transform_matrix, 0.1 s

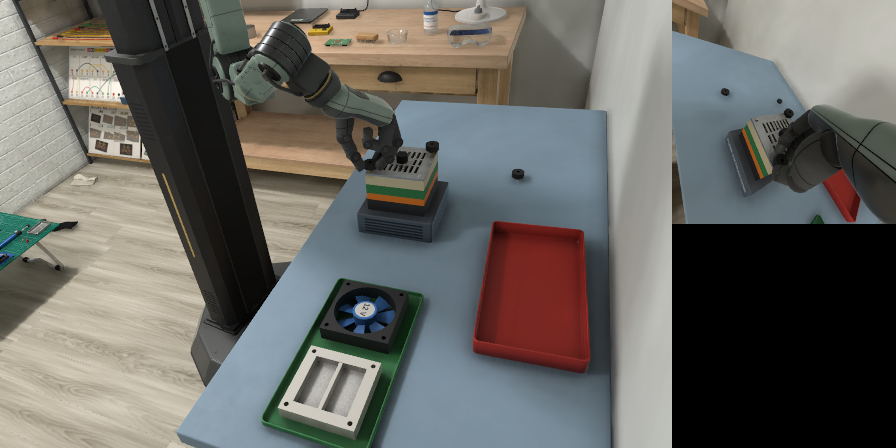R 471 -111 156, 1 0 -100, 72 69 0, 16, tips 19 39 148, 31 74 150, 8 73 150, -14 52 68. Camera 876 -818 623, -46 66 -60, 86 50 -12
matrix: -0.691 0.723 0.008 0.471 0.723 0.691 -0.003 -0.111 -0.007 0.004 -1.000 0.156; gripper: 0.016; thumb: 0.019 0.039 0.148; index: 0.031 0.074 0.150; middle: 0.008 0.073 0.150; ring: -0.014 0.052 0.068

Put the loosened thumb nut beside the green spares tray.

matrix: -0.733 0.680 -0.002 0.471 0.680 0.733 -0.002 -0.111 0.000 -0.003 -1.000 0.157; gripper: 0.000; thumb: 0.019 0.052 0.144; index: 0.030 0.067 0.147; middle: 0.008 0.067 0.147
